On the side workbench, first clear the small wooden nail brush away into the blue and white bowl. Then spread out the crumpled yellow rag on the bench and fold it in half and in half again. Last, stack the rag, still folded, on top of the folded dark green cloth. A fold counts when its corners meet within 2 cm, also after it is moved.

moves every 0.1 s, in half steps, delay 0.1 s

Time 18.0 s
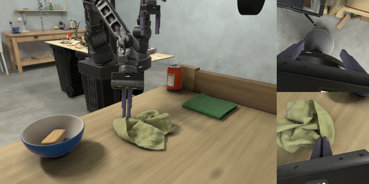C521 R490585407499582443400496496004e450485505 L516530552500600500431500428110e516457636

hold
hold
hold
hold
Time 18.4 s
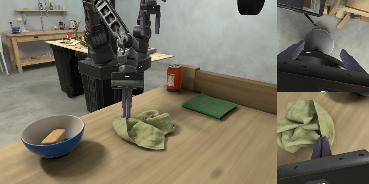C521 R490585406499583444400496496001e450485505 L516530552500600500431500428110e516457636

hold
hold
hold
R500494508
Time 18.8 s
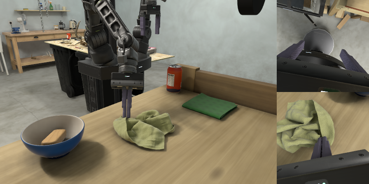C521 R490585406499583444400496496001e450485505 L516530552500600500431500428110e516457636

R502482514
R506462524
R509450534
R515456548
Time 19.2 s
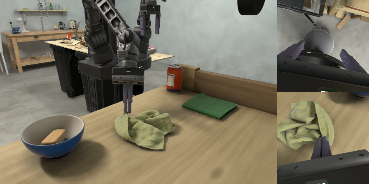C521 R491580410500583444400496496001e449482507 L516530551500600500431500428110e516457636

R519472562
R523486572
R525496578
R525500582500500502500e496480524
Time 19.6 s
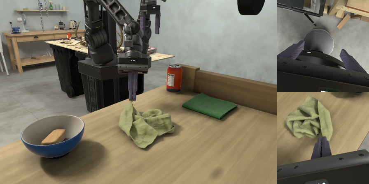C521 R496574424500583444400497496001e447475514 L516530551500600500431500428110e516457636

R523502580
R521508572
R521514564
R517520556
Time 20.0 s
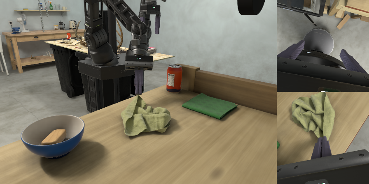C521 R501576440499583444400496496001e447471520 L516530552500600500431500428110e516457636

R515522550
R513524546
R513524542
R509518532
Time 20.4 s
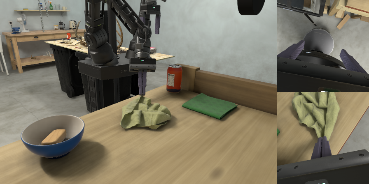C521 R504581450499583444400496496001e449470521 L516530552500600500431500428110e516457636

R506510522
hold
hold
hold
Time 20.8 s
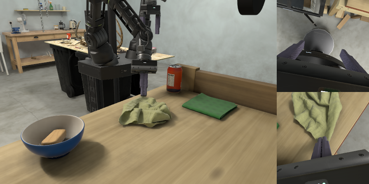C521 R506584454499583444400496496001e451470521 L516530552500600500431500428110e516457636

hold
hold
hold
hold
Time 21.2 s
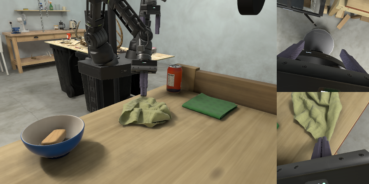C521 R506584454499583444400496496001e451470521 L516530552500600500431500428110e516457636

hold
hold
hold
hold
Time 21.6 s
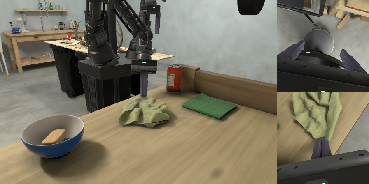C521 R506584454499583444400496496001e451470521 L516530552500600500431500428110e516457636

hold
hold
hold
hold
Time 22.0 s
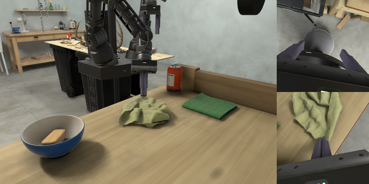C521 R506584454499583444400496496001e451470521 L516530552500600500431500428110e516457636

R498500502500500500519
hold
hold
R500498502
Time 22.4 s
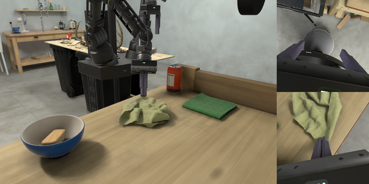C521 R506584454499583444400496496002e451470521 L516530552500600500431500428110e516457636

hold
hold
hold
hold
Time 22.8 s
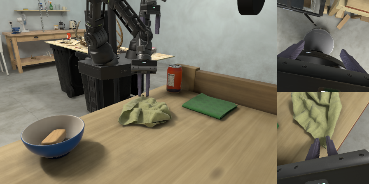C521 R506584454499583444400496496020e451470521 L516530552500600500431500428110e516457636

R498488506 L498500496498502500460
R498476508 L498502486496504498460
R498462506 L496502472496508498460
R496452500500498500504 L495504460494510498500
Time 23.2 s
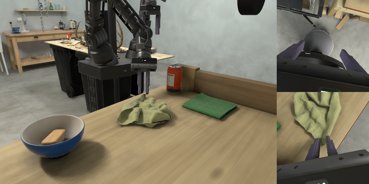C521 R505580455499583444400496495020e450469522 L516530549501600498429499430110e515457635

R492456478502492500500 L495506454492512496500
R485468456504486500500 L493506452490512496460
R481482432506480500500 L493504450490512496460
R478490414508476502500 L495504450490514496460
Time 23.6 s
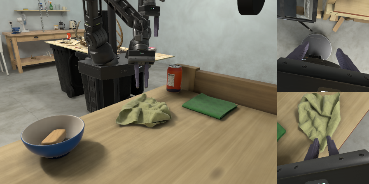C521 R503572448504584446401496487024e444467524 L515532538503600493423497436080e510457628

R476494408508474502500 L495506452490514498460
R476494408506474500500 L495506452490512498460
R476494408506474500500 L493506450490512496465
R476494408508474502500 L491510446490514496500
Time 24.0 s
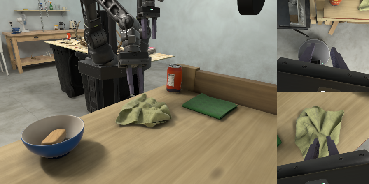C521 R498571427512587453405497469024e441472517 L514533527504599486417495445044e507458622

R476494408508474502500 L491522436490514496500
R478494410506474500500 L491530426490514496500
R479494414506474500500 L489538420488516496500
R479494422504476500500 L489542416488516496500
